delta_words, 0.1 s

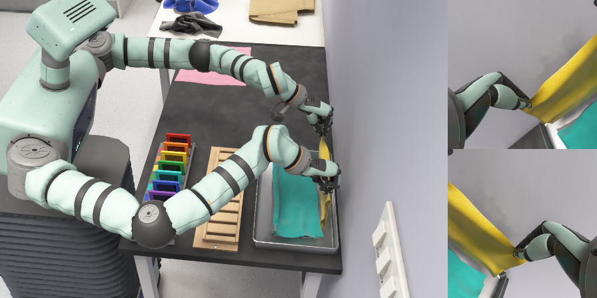R 235 810 701, 26 97 -3, 96 -26 -8, 0, tips 13 33 105, 14 44 106, 5 38 53. L 253 810 897, 26 97 -3, -96 26 8, 0, tips 12 -33 106, 14 -45 106, 5 -38 53. Base. Camera 973, 0 70 72, 100 0 0

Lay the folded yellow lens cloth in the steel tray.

R left 3 down 17 away 1 tipleft 1t501512496i502488495m500500500 L left 2 down 16 away 1 tipleft 1t501484495i503515494m500500500 B500500500
